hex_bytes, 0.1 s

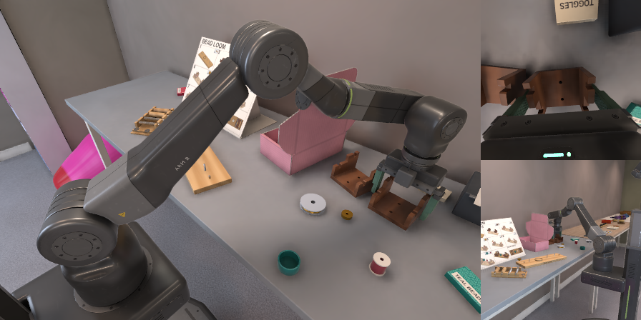R 378 480 462, 0 100 0, 62 0 -79, 110. Base. Camera 514, -2 59 80, 100 3 0

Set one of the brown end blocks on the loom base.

7FC8058028027F58003C8800800800
